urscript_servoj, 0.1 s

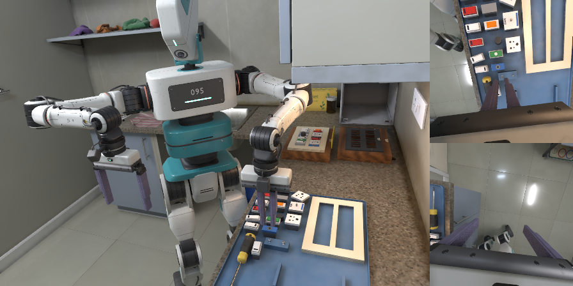R joints 107 63 -102 111 98 -90 -95, 420 -301 176, 0 0 -100, -61 -79 0, 128. L joints 91 13 -98 62 94 -84 12, 564 77 96, -1 0 -100, 61 79 0, 18. Torso joints 382. Base. Camera 1238 -209 666, -90 21 -39, 27 96 -11
servoj([1.8750, 1.1012, -1.7805, 1.9420, 1.7189, -1.5764, -1.6535]) # right
rq_move(0) # right
servoj([1.5796, 0.2219, -1.7025, 1.0870, 1.6453, -1.4679, 0.2035]) # left
rq_move(220) # left
set_torso([0.382])
set_base([0.000, 0.000, 0.0000])

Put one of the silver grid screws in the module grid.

servoj([1.8744, 1.1026, -1.7804, 1.9418, 1.7195, -1.5756, -1.6547]) # right
servoj([1.5575, 0.2177, -1.7336, 1.0789, 1.6392, -1.4188, 0.1987]) # left
set_base([0.000, 0.000, 0.0002])
